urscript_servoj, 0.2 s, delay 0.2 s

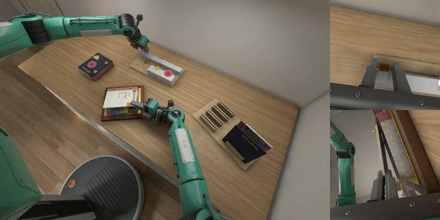R joints 48 32 -78 86 -31 53 -5, 492 30 66, -31 95 -9, -11 -13 -98, 3. L joints 65 35 -74 71 51 -67 50, 784 287 48, 41 8 -91, 20 -98 1, 27. Torso joints 663. Base. Camera 344 -337 659, 33 36 -87, 70 -71 -3
servoj([0.8311, 0.5615, -1.3676, 1.4947, -0.5429, 0.9335, -0.0917]) # right
rq_move(248) # right
servoj([1.1311, 0.6080, -1.2912, 1.2420, 0.8966, -1.1722, 0.8811]) # left
rq_move(192) # left
set_torso([0.663])
set_base([0.000, 0.000, 0.0000])

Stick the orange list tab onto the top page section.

servoj([0.8316, 0.5610, -1.3675, 1.4933, -0.5424, 0.9356, -0.0923]) # right
rq_move(254) # right
servoj([1.1314, 0.6068, -1.2912, 1.2401, 0.8974, -1.1727, 0.8803]) # left
rq_move(218) # left
set_base([0.000, 0.000, 0.0005])
